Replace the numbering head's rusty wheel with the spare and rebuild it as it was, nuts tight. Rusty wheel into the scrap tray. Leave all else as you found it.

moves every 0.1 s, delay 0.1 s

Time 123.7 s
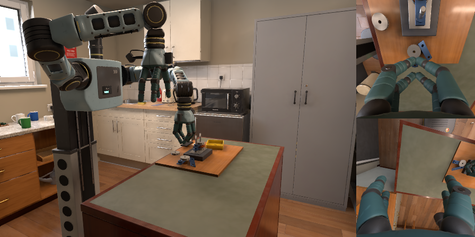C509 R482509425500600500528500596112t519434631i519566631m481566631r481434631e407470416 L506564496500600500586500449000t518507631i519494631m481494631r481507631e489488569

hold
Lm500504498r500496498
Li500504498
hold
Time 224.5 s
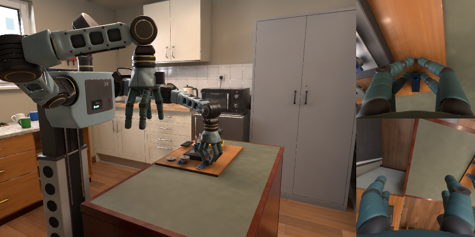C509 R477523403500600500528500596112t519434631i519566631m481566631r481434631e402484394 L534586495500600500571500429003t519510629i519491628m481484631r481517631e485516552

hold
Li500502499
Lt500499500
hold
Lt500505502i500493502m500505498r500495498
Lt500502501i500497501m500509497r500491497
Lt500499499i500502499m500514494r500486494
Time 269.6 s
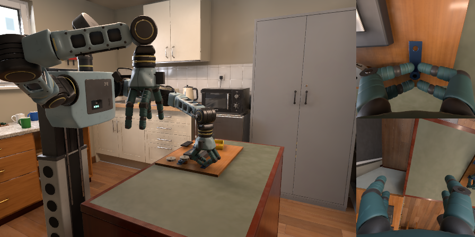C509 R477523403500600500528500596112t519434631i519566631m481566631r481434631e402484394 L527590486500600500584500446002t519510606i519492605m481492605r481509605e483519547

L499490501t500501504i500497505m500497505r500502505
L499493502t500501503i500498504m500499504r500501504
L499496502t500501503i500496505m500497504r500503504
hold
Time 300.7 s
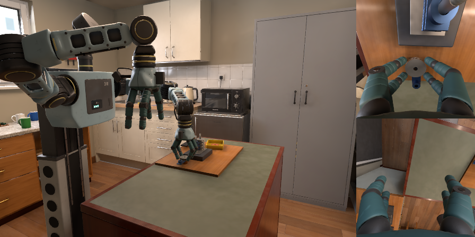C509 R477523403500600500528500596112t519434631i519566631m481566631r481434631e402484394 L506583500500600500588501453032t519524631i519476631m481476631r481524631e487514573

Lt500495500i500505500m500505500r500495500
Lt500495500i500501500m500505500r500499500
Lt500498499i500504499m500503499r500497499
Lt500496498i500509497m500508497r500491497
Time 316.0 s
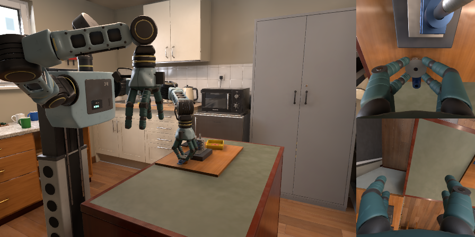C509 R477523403500600500528500596112t519434631i519566631m481566631r481434631e402484394 L507583501500600500587500451022t519519630i519481631m481482630r481520630e487514574

L500499501
hold
hold
hold
L499499501500506500500
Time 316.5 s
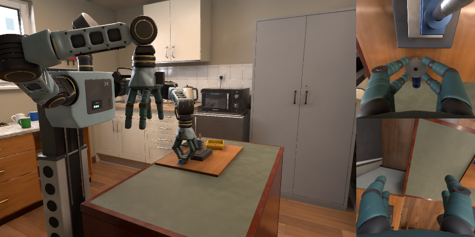C509 R477523403500600500528500596112t519434631i519566631m481566631r481434631e402484394 L507583501500600500587500451022t519519630i519481631m481482630r481520630e487514573

L499499501500511500500
L499499501500516500500
L500499501500516500500
L500500501500512500500
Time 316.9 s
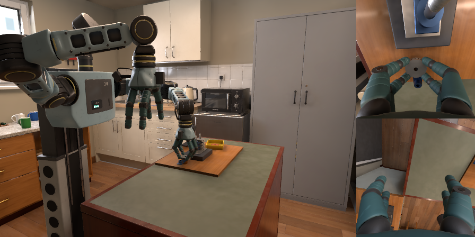C509 R477523403500600500528500596112t519434631i519566631m481566631r481434631e402484394 L507583501500600500582501442022t519519630i519481631m481482630r481520630e487514573

L500502501
hold
hold
hold
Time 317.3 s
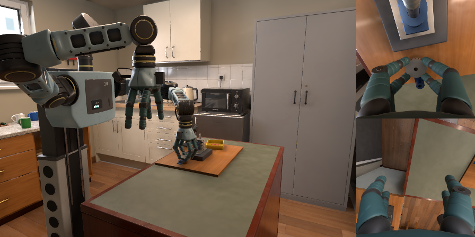C509 R477523403500600500528500596112t519434631i519566631m481566631r481434631e402484394 L507584500500600501575501434022t519519630i519481631m481482630r481520630e487514573

hold
hold
L499500502
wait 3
Lt500497499i500504499m500503499r500497499
L499499501t500499500i500499500m500499500r500499500
L499494501t500502500i500498500m500498500r500502500
L499489501t500504500i500496500m500496500r500504500
L500487501t500505500i500496500m500496500r500505500
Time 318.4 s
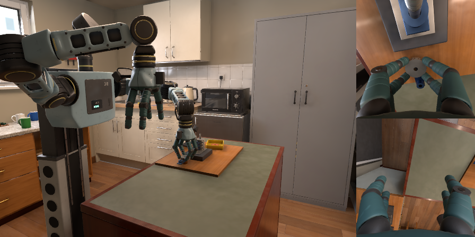C509 R477523403500600500528500596112t519434631i519566631m481566631r481434631e402484394 L507582501500600501575501434026t519521630i519479631m481480630r481522630e487513573

L499489501i500496500m500496500r500503500
Lt500503500i500496500m500496500r500502500
L499496501r500502500
Lm500497500
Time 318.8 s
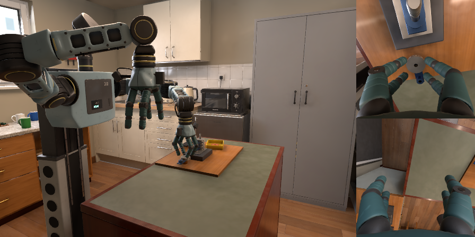C509 R477523403500600500528500596112t519434631i519566631m481566631r481434631e402484394 L507580501500600501575501434034t519525630i519475631m481476630r481525630e487512574

Lt499501501m500498501r500502501
hold
hold
L496494494499496500500t500502500i500498500m500499500r500501500
L491490486499491500500m500499500r500501500
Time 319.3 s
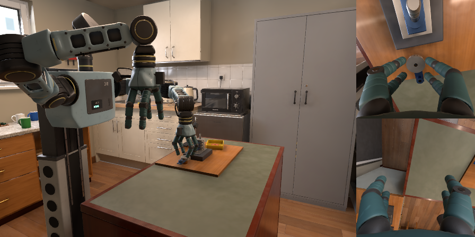C509 R477523403500600500528500596112t519434631i519566631m481566631r481434631e402484394 L507579501500600501575501434037t518526631i519474631m481473631r481527631e487512574

L487487476500485500500t500501500
L485491472500483500500
L488500478500487500500
L493509489
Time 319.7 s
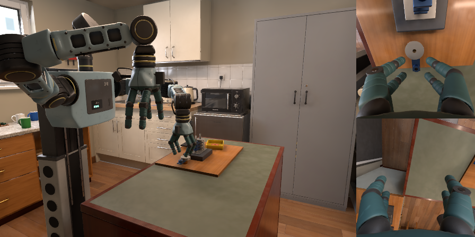C509 R477523403500600500528500596112t519434631i519566631m481566631r481434631e402484394 L503576492500600500586501449040t519528631i519472631m481473631r481527631e487511566

L497511498
L499508502
hold
hold
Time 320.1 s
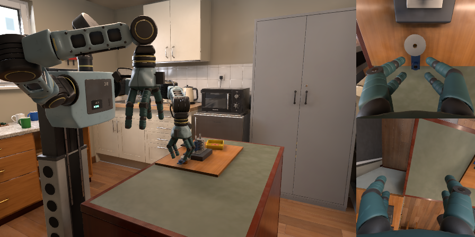C509 R477523403500600500528500596112t519434631i519566631m481566631r481434631e402484394 L502579491499600500587501450040t519528631i519472631m481473631r481527631e487513565

hold
hold
hold
hold
L499507501t500495500i500505500m500505500r500495500
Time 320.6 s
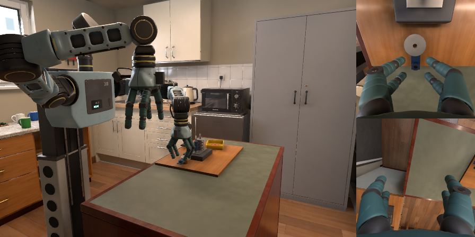C509 R477523403500600500528500596112t519434631i519566631m481566631r481434631e402484394 L502579491500600500587500450040t518528631i519472631m481473631r481527631e487513565

L499515501
L499519501t500495500m500505500r500495500
L499517501t500495500i500504500m500505500r500495500
L499511501t500495500i500504500m500505500r500495500
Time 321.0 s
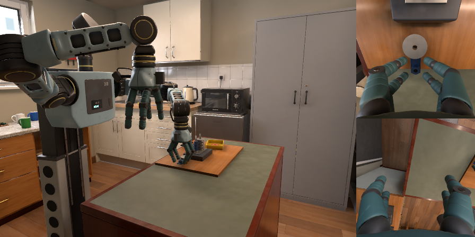C509 R477523403500600500528500596112t519434631i519566631m481566631r481434631e402484394 L502584491499600500587501450030t519523631i519476631m481477631r481523631e487515565

L499505501t500495500i500504500m500505500r500495500
Lt500495500i500504500m500505500r500495500
Lt500495500i500504500m500505500r500495500
Lt500499500i500504500m500501500r500498500
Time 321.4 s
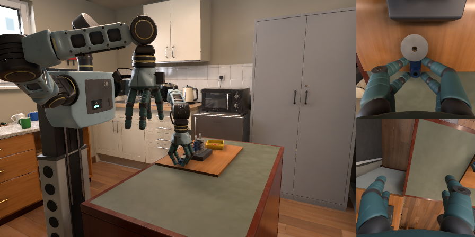C509 R477523403500600500528500596112t519434631i519566631m481566631r481434631e402484394 L502586491500600500587500450021t519517631i519481631m481482631r481518631e487516565

Lt500497498i500503499m500505498r500496498
Lt500492497i500511496m500513495r500488495
Lt500487494i500518492m500520491r500480491
Lt500486494i500520491m500522490r500479490
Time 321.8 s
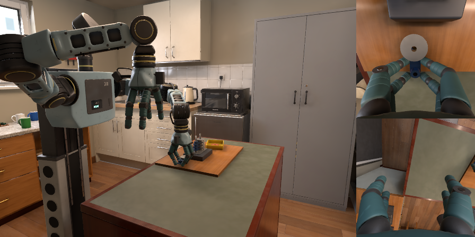C509 R477523403500600500528500596112t519434631i519566631m481566631r481434631e402484394 L502586491499600500587500450017t519515631i519482631m481483631r481516631e487516565

Lr500479491
Lt500487495m500521491
Li500520492
L499498501
L499497501
L499496501
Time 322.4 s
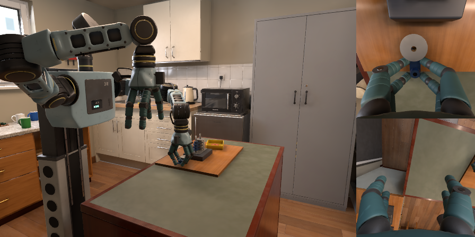C509 R477523403500600500528500596112t519434631i519566631m481566631r481434631e402484394 L502586491499600500587500450017t519515630i519482630m481483631r481516630e487516565

hold
hold
hold
L500493501
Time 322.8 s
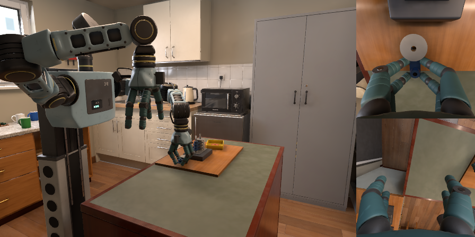C509 R477523403500600500528500596112t519434631i519566631m481566631r481434631e402484394 L502585491499600500587500450017t519515630i519482630m481483631r481516630e487516565

L500486502
L500471502
L500458503
L504447508
